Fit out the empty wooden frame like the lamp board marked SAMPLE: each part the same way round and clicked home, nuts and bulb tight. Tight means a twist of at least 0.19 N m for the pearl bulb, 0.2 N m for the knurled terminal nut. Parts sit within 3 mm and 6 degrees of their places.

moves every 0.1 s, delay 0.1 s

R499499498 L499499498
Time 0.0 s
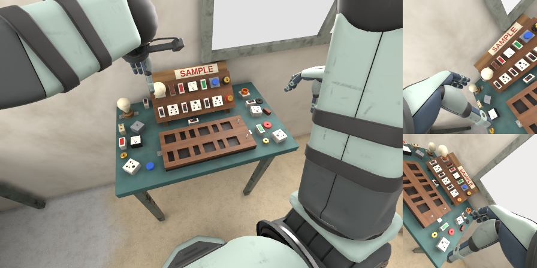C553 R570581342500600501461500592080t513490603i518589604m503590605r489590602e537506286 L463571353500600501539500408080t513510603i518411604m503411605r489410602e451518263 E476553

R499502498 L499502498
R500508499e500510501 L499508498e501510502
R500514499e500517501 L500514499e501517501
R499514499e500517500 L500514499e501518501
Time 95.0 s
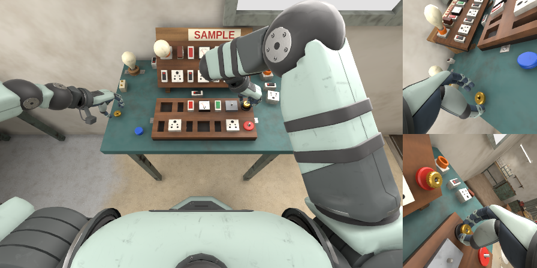C563 R542628346501600500600499500020t512523604i520554605m505557606r492535548e532536300 L419633344500600502449501414042t512488604i520433605m505433605r492466555e382548267 E500563

R501498498500500500500i499501500m500501500
R501498499t500497500i500503500m500503499
R501498499t500493500i500508500m500506499r500500502
Ri500509500m500505499r500499504
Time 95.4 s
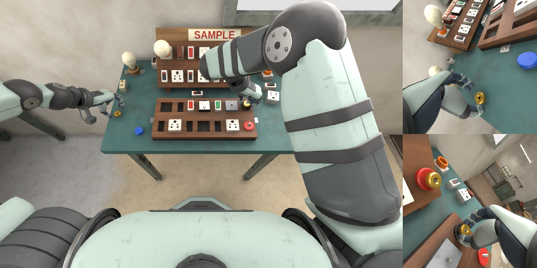C563 R542628346501600500600499500026t512520604i520558605m505560606r492535549e532536300 L419633344500600502449501414042t512488604i520433605m505433605r492466555e382548267 E500563

Rt501496500i500505500m500503500r500499505
Rr500500504
R501500499500496500500r500500503
R501501498500477500500m500499500
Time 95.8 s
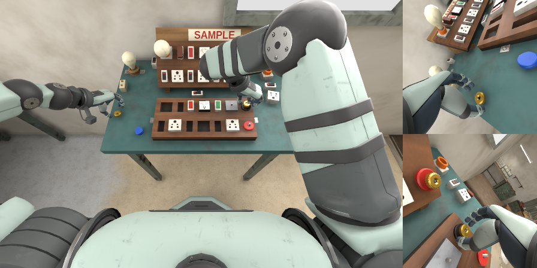C563 R542628346501600500600499500034t512516604i520563605m505563605r492534554e532536300 L419633344500600502449501414042t512488604i520433605m505433605r492466555e382547268 E500563

R501502498500456500500
R501502497500445500500
R500501498500443501500e527476490
R500500499500444501500
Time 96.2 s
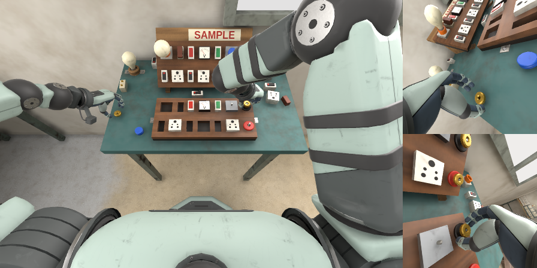C563 R542629346502600499580499560034t512516604i520563605m505563605r492534555e537528296 L419633344500600502449501414042t512488604i520433605m505433605r492466555e382548268 E500563

R501499499501444501500
R501499499501447500500
R501499499501450500500e541494493
R501500499500450500500e531498495
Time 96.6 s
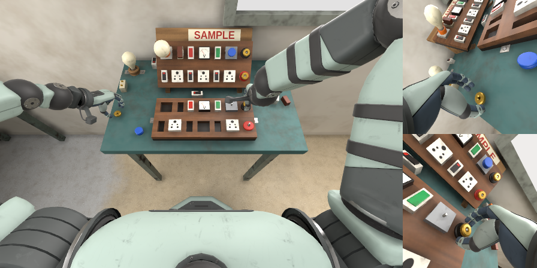C563 R542629345502600500513500599034t512516604i520563605m505562605r492534555e554520292 L419633344500600502449501414042t512488604i520433605m505433605r492466555e382548268 E500563

R500499499500450500500
R501498500501460500500
R502499500501479501500
R501499500500493500500
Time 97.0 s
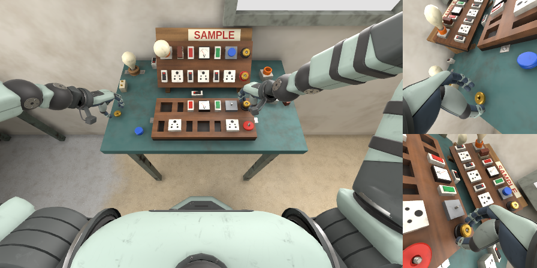C563 R542629345501600501453500588034t512516604i520563605m505562605r492534555e568521290 L419633344500600502449501414042t512488604i520433605m505433605r492466555e381548268 E500563

hold
R500499499500500500500
Rt500503500i500498500m500497500
Rt500505500i500496500m500495500
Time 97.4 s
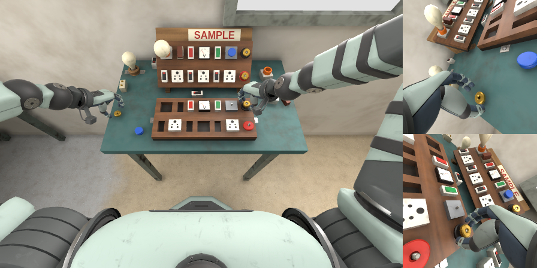C563 R542629345501600500450500587033t512516604i520562605m505562605r492534555e570521290 L419633344500600502449501414042t512488604i520433605m505433605r492466555e382548268 E500563

Rm500495500
Rt500504500i500496500m500495500
Rt500504500i500496500m500495500
R501500499t500504500i500496500m500495500
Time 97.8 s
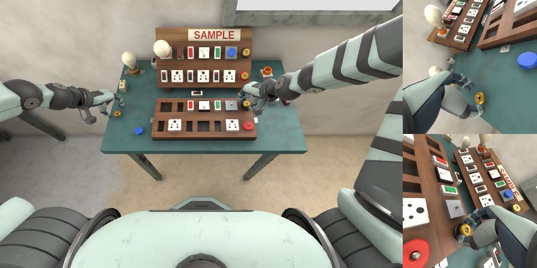C563 R542629345501600500450500587023t513521604i520557605m505556606r492534555e570521290 L419633344500600502449501414042t512488604i520433605m505433605r492466555e382548268 E500563

R501500499500509500500t500499500i500496500m500499499
R501500499499527500500i500496500m500500499
R499500499499541500500t500504499i500499500m500497499
R499500499500546500500t501514497i499496499m500492498r500500499
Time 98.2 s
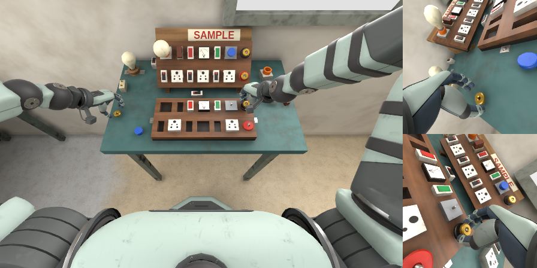C563 R542629345501600499474501597022t512521604i520555605m505556605r492534555e565520290 L419633344500600502449501414042t512488604i520433605m505433605r492466555e381548268 E500563

R500499499501547500500t501516496i499495498m500491497r500500497
R501499500501548500500t502516496i499494498m500489496
R502500500500549500500t504517495i499494498m499487495
R503499499500548500500t506520493i499494498m499485494r500500498
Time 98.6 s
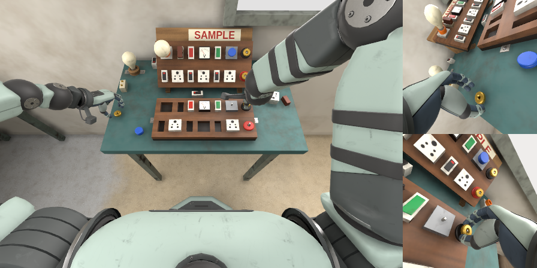C563 R542629346501600500549500587017t509524604i520552604m506556606r492534552e541521291 L419633344500600502449501414042t512488604i520433605m505433605r492466555e382548268 E500563

R503499499500548500500t508522492i499493498m498484493r500500498e481520511
R503499499500548500500t510523491i498492497r500500498
R502499500501548500500r500500498
R501499500500548500500t513523492i498491497r500500498
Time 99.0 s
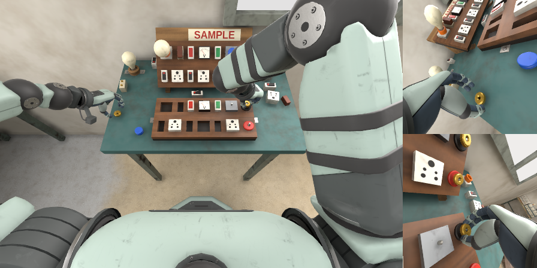C563 R542629346501600500590499543016t506525603i520552604m505554605r492534550e535527295 L419633344500600502449501414042t512488604i520433605m505433605r492466555e382547268 E500563

R501499499500540500500
R500499500500521500500t516523491r500501498
R501499499
hold
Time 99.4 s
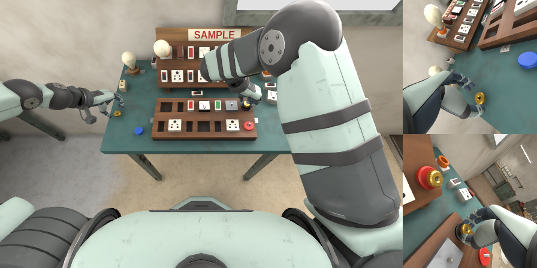C563 R542629346501600500600499500015t508525604i521552604m504555605r492534548e531536298 L419633344500600501449501414042t512488604i520433605m505433605r492466555e382547267 E500563

hold
Rt507513496i498495498m500491496
R501498499t500501500i500499500m500499500
R501497499t500499500i500501500m500501500
hold
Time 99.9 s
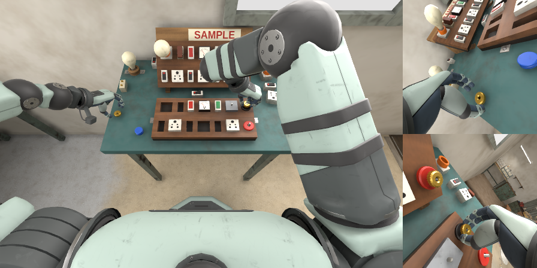C563 R542629346501600500600499500018t508524604i521553605m504556606r492535547e530536299 L419633344500600502449501414042t512488604i520433605m505433605r492466555e382547267 E500563

R501497498t501500500i500501500
Rt501500500i500501500m500500499
Rt500496500i500504500m500504500
R501499499t502492500i499509500m501508500r500499504
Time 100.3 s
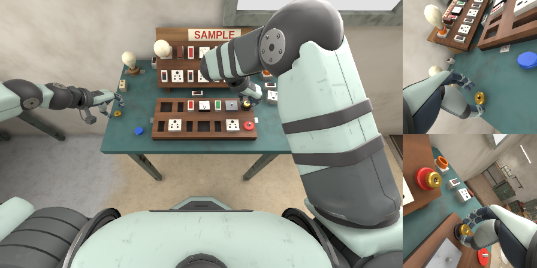C563 R542628346501600500600499500021t509523604i522555605m504557605r492535547e530535298 L419633344500600502449501414042t512488604i520433605m505433605r492466555e382547267 E500563

Rt503493500i498509500m501506500
Rt503496500i499505500m501502499r500499505
R501500499500496500500i499501500r500500505
R501501498500477500500i500499500
